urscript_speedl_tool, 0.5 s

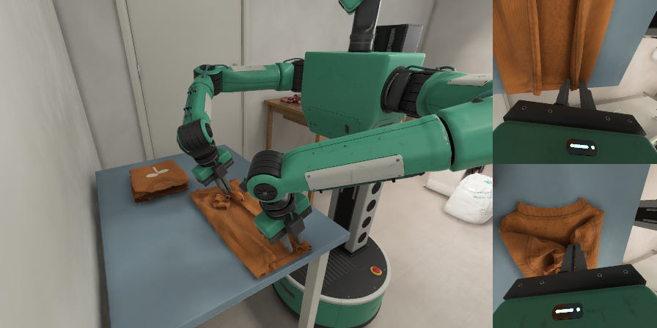R -61 402 641, 34 92 21, 70 -40 59, 4. L 107 400 414, 33 93 19, 79 -38 49, 20. Base. Camera 433, 0 44 90, 100 0 0

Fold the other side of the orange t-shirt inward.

speedl(in_tool([-0.008, 0.051, -0.006, 0.26, 0.04, 0.04]), a=5) # right
rq_move(242) # right
speedl(in_tool([0.031, -0.046, -0.061, 0.21, 0.00, 0.00]), a=5) # left
rq_move(213) # left
set_base([0.000, 0.000, 0.000])
